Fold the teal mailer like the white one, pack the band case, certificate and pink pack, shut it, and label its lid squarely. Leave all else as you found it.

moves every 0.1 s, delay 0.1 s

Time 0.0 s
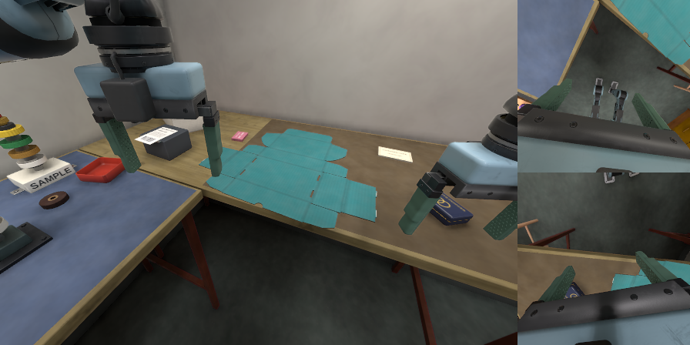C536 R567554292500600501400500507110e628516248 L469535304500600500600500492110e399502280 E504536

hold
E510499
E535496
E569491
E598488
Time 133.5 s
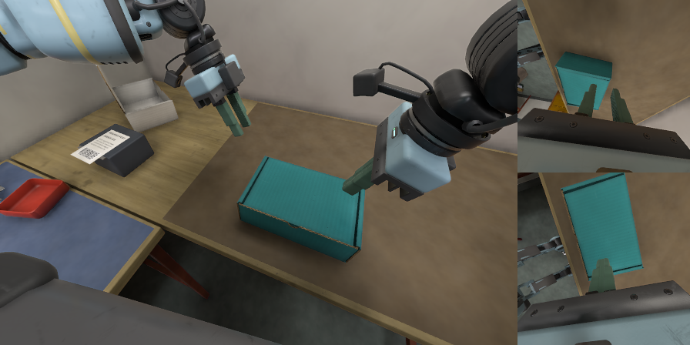C549 R538558296473595515541498591000e620510250 L490558335540590482541500591027e403511303 E513548

R520498498499500502500e512503482 L500500500500500500500
R506499499e503500495 L500500500
hold
hold
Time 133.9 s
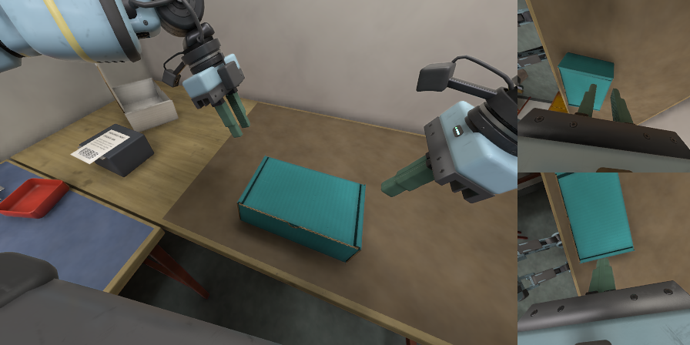C549 R548557295468594514541500591000e627513241 L490557334539590483541500591027e403511302 E513548

hold
B499498502
B498494506
B497489510
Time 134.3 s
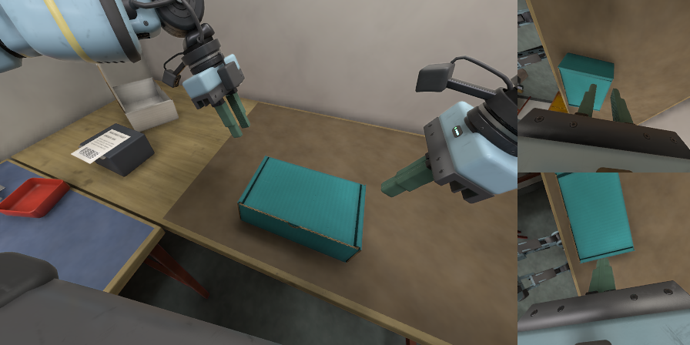C549 R548557295469594514541500591000e627513241 L490557334539590482541500591027e403511302 E513548

B496484513
B495481516
B494477520
B492474524
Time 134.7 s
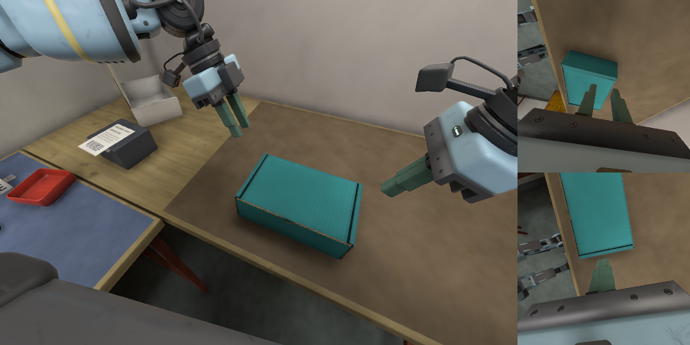C549 R548557295469594514541500591000e626513240 L490557334539590483541500591027e403511303 E513548

B491470527
B491468529
B491466530
B491464531
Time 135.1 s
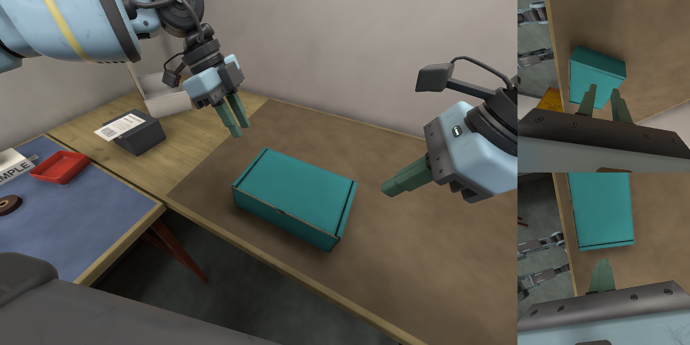C549 R548557295469594514541500591000e626513241 L490557334539590483541500591027e403511304 E513548

B491463532
B490462534
B490462534
B490463533
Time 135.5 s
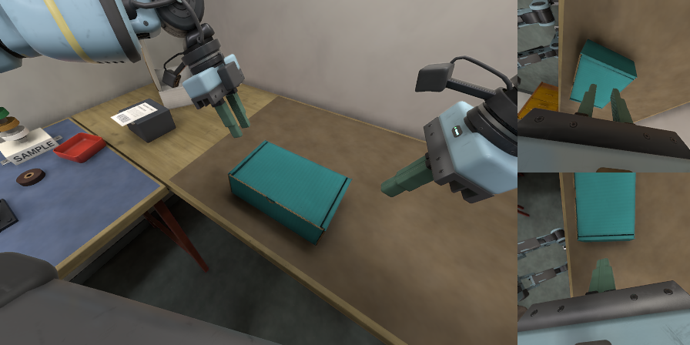C549 R548557295469594514541500591000e626513240 L490557334539590483541500591027e403511305 E513548

B490464532
B490465531
B491468529
B492470527
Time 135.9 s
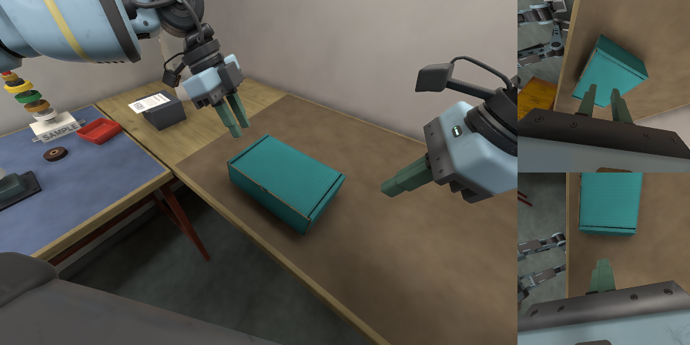C549 R548557295469594514541500591000e626513240 L490557334539590483541500591027e402511304 E513548

B493473524
B494476521
B494480517
B495485514
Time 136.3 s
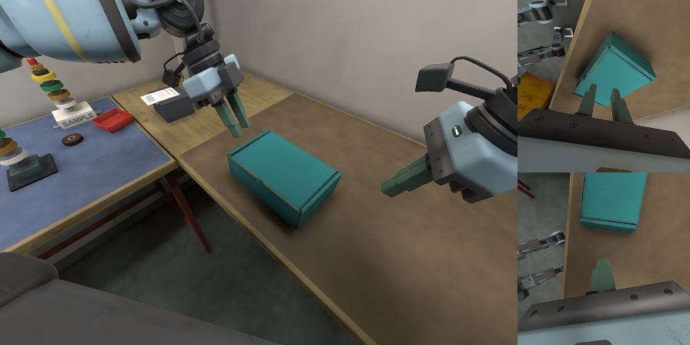C549 R548557295469594514541500591000e626513241 L490557334539590483541500591027e402511303 E513548

B497489511
B498492507
hold
hold
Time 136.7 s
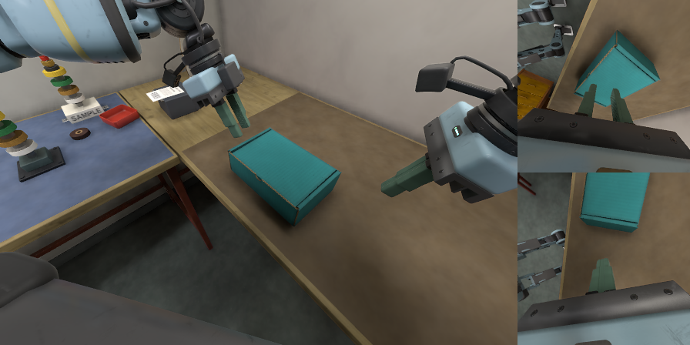C549 R548557295469594514541500591000e627513241 L490557334539590483541500591027e403511302 E513548

hold
hold
hold
hold
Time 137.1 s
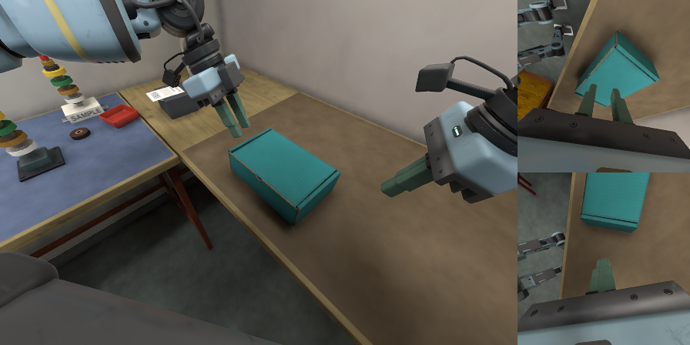C549 R548557295469594514541500591000e627513241 L490557334539590483541500591027e403511302 E513548

hold
hold
L492501506
L483501513500497500500
L475502519499484500500
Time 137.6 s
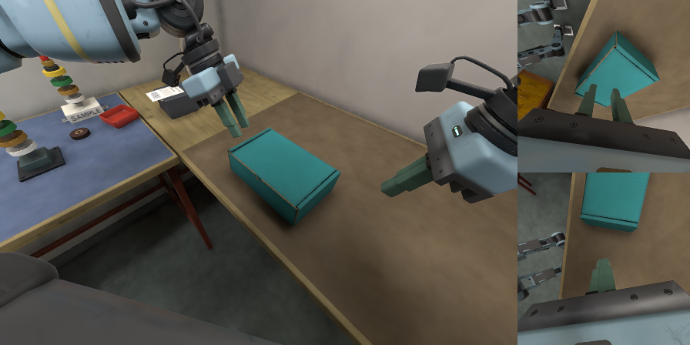C549 R548557295469594514541500591000e627513241 L489557335539590483541500591027e402511302 E513548

L470502524499470500500
L467502526499463499500e471497483
L467503525498462498500e472498482
L466502525497462495500e473500482
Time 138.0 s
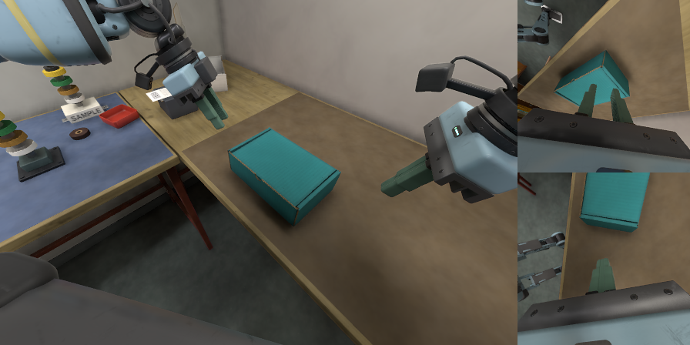C549 R548557295469594514541500591000e627513241 L477558345543590497504501600027e393512297 E513548

L466503526497462493500
L467503526497462491500
L467503525496463489500e477516486
L467502525496464487500
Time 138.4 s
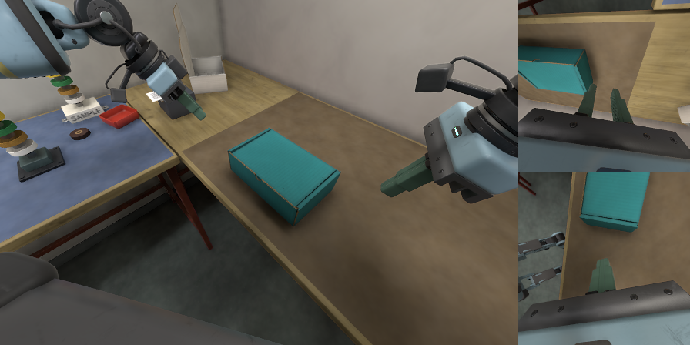C549 R548557295469594514541500591000e627514241 L462560356547586520449508585027e381513290 E513548

L466503526496464485500
L467503525496465483500
L466503526495466481500
L467503526495467479500
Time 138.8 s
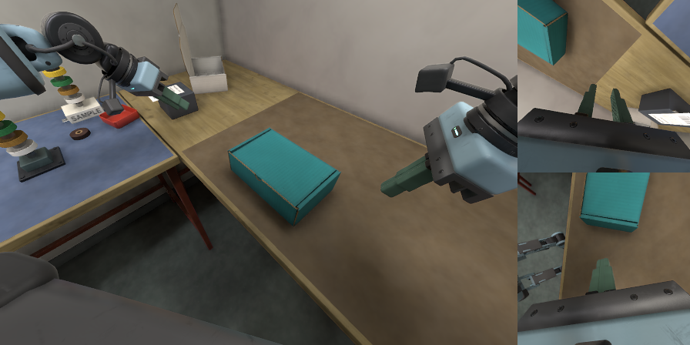C549 R548557295469594514541500591000e627514241 L447561367549576542416529546027e372520283 E513548

L467503526496468478500
L466502526496469476500e490506488
L466502525496471475500
L467502525497472473500
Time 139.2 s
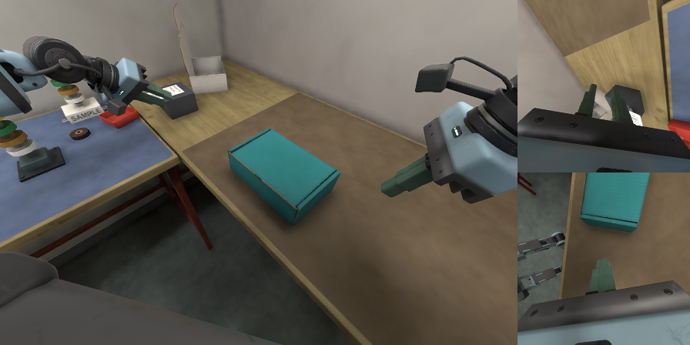C549 R548557295469594514541500591000e627513241 L432562379548563561419559502027e367524278 E513548

L467503526497474471500
L467503526498476470500
L466502526498477471500
L467502525499484478500
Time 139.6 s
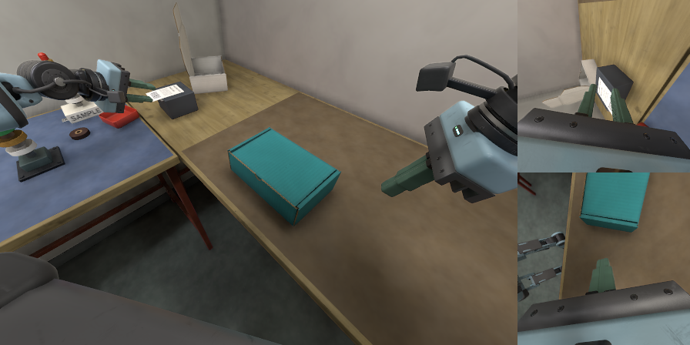C549 R548556295469594514541500591000e627513241 L418563390544546577458586473027e365528276 E513548

L468502525500491486500
L473502521500497494500
L482501514
L491500507
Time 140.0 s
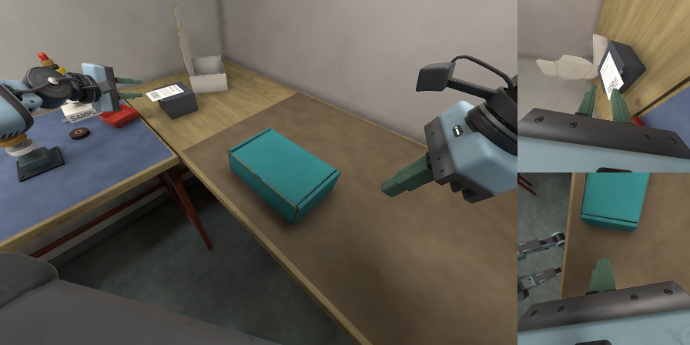C549 R548556295469594514541500591000e627513241 L404564400541537583484593466027e367534279 E513548

L498500502
hold
hold
L500504501502500499500
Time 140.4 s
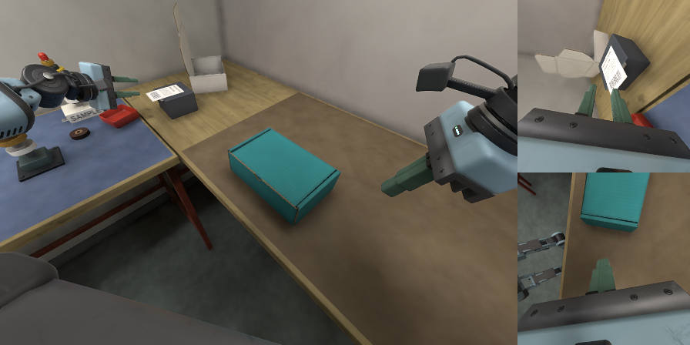C549 R548556295469594514541500591000e627513241 L402564402541537583483593467027e368535280 E513548

L500509502505500498500
L500514502507500497500
L501517502509501496500
L501518504509501495500
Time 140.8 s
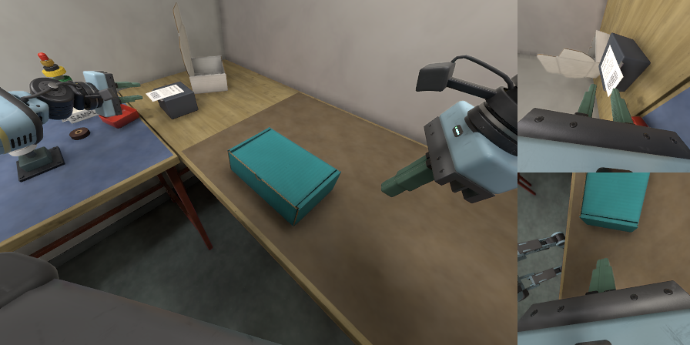C549 R548557295469594514541500591000e627513241 L402568403543529586487596474027e368540280 E513548

L501517505509500495500
L502514508507500497500
L504512511505500499500
L506506511
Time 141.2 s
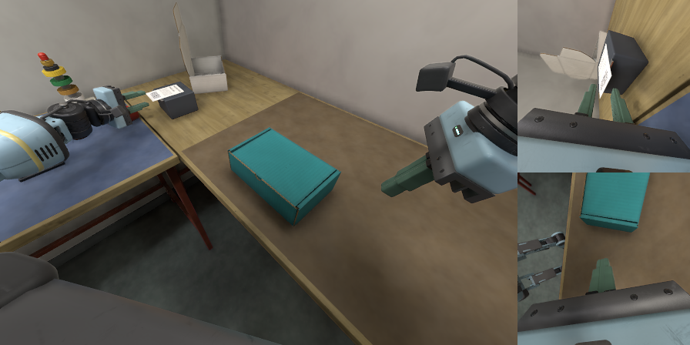C549 R548556295469594514541500591000e627513241 L403576406545517588492599485027e371554280 E513548

L505502509
L504499508
L504500507
L503500505
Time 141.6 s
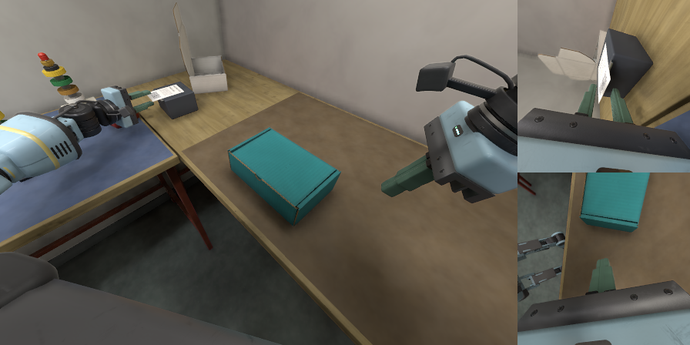C549 R548556295469594514541500591000e627513241 L405577410545516588492599486027e375557284 E513548

hold
L500500500
hold
L500500500500500499473
hold
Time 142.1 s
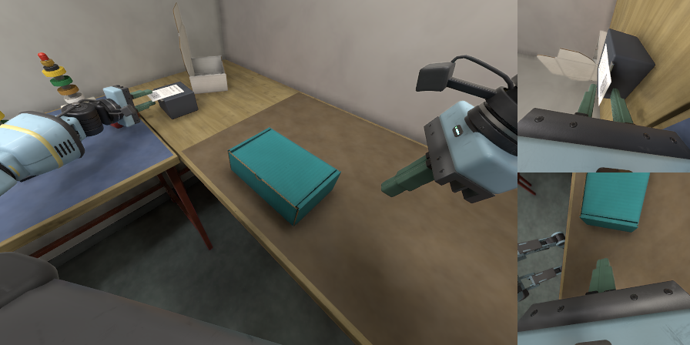C549 R548556295469594514541500591000e627513241 L406577410545516588493599486027e376557285 E513548

hold
hold
L500502500
L499497499
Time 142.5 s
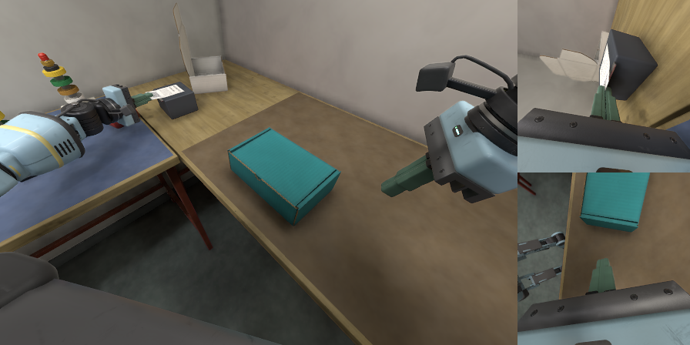C549 R548557295469594514541500591000e627513241 L405576411545514588493599488000e376558286 E513548

L499489497
L498473492
L498461486
L509463481499501500500
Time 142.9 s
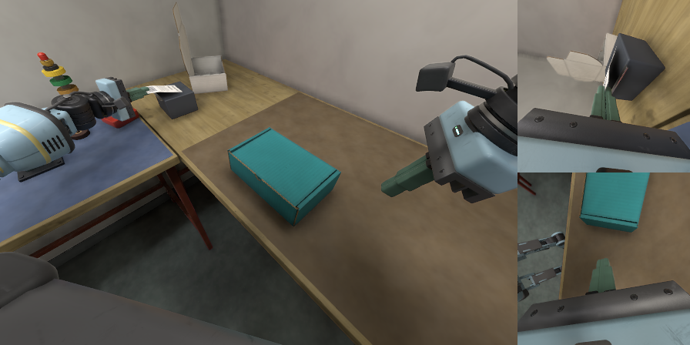C549 R548557295469594514541500591000e627513241 L405568408545515588493599487000e373553284 E513548

L523474477499503500500
L533487475499511500500
L538496474500519501500
L539500474500522501500e501506501
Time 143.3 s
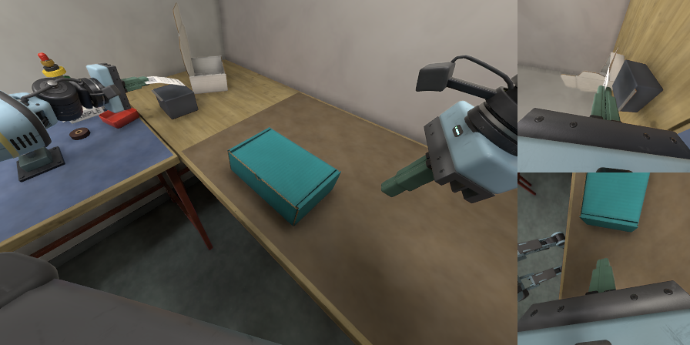C549 R548557295469594514541500591000e627513241 L416558398554516582491599487000e367544278 E513548

L540500475500523500500e504503505
L540499475500523500500
L541500474500523500500
L540501475500523501500
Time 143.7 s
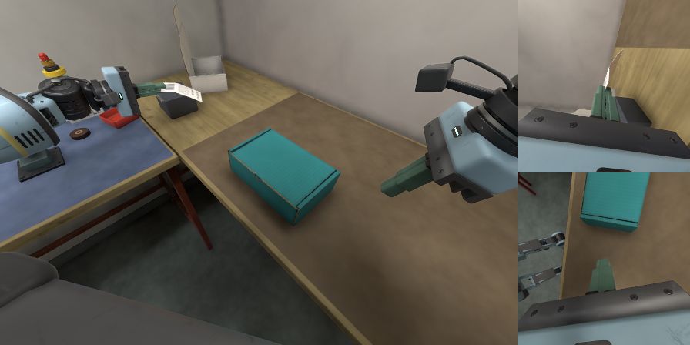C549 R548557295469594514541500591000e627513241 L433558387579516560487599490000e368546279 E513548

L540501475500523501500
R497500503500502500500 L540500475500523500500
R493500506500505500500 L540500474500523500500
R489500509500508500500 L540500475500523501500
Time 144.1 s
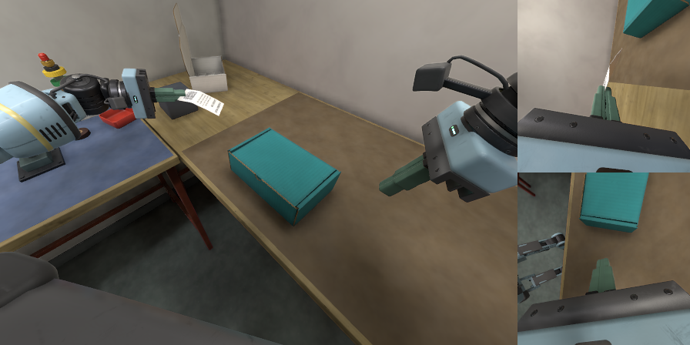C549 R547557296469594514543500590000e626513242 L451559376594517529483599496000e373548285 E513548

R486500512500510500500 L540501475500522501500
R484500513501510500500 L541501474500523501500
R484500513501510500500 L540500475500523500500e530500523
R485500513500511500500 L540500475500523500500e533498523
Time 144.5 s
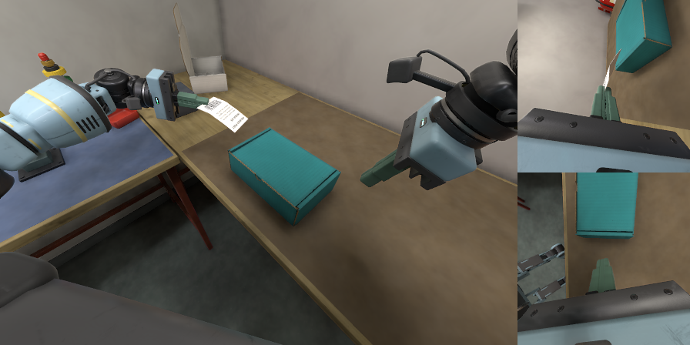C549 R541557301472594519556500583000e622511247 L469559364598518495482598502000e383550294 E513548

R485500513500511500500 L540501475500522501500
R485500512500510500500 L540501475499519501500
R485500512501510500500 L541500474499515501500
R488499510501508500500 L540501474500508500500
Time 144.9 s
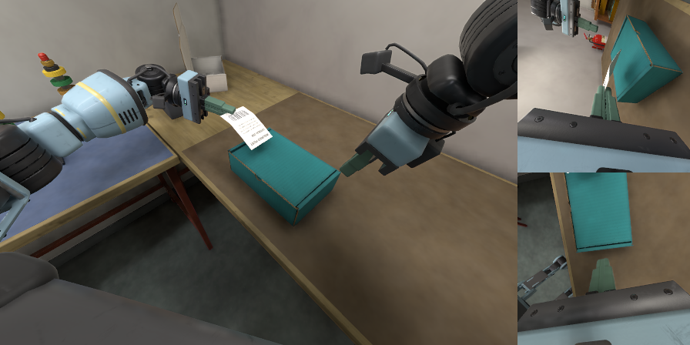C549 R535557306475594523568500573000e616508253 L486559353592519465482598506000e398549303 E513548

R491499507500506500500 L538502475500503500500
R495500504500504500500e494494503 L530506481
L519509488
L509508494
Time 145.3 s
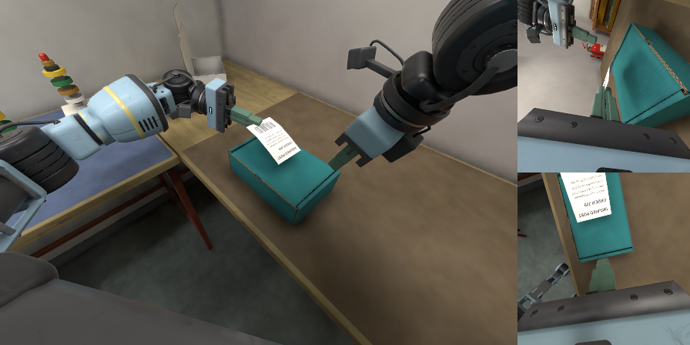C549 R531557309477594525574500567000e611505257 L501561344590519460483598507000e403551305 E513548

hold
hold
hold
hold
